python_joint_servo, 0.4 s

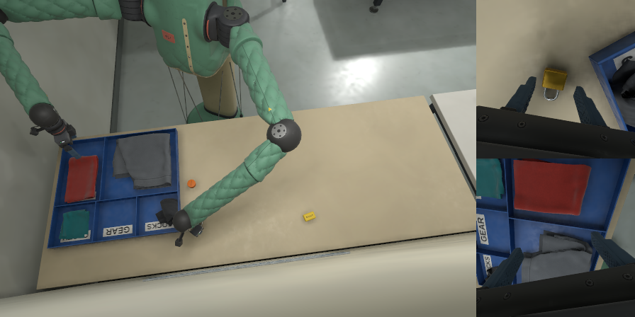R joints 111 53 -117 114 -90 70 -78, 742 -267 246, 15 2 -99, -67 -73 -11, 110. L joints 94 43 -119 85 -85 63 -156, 869 330 42, 0 0 -100, -27 -96 0, 62. Torso joints 718. Base. Camera 917 597 1237, -34 -15 -93, -35 94 -2
right.servo_j([1.931, 0.932, -2.038, 1.989, -1.572, 1.229, -1.367])
right.gripper.move(0.110)
left.servo_j([1.634, 0.752, -2.078, 1.477, -1.480, 1.105, -2.724])
left.gripper.move(0.062)
torso.move(0.718)
base.move(0.000, 0.000, 0.000)

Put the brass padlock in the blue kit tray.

right.servo_j([1.931, 0.931, -2.038, 1.989, -1.571, 1.229, -1.367])
left.servo_j([1.634, 0.743, -2.099, 1.468, -1.471, 1.086, -2.720])
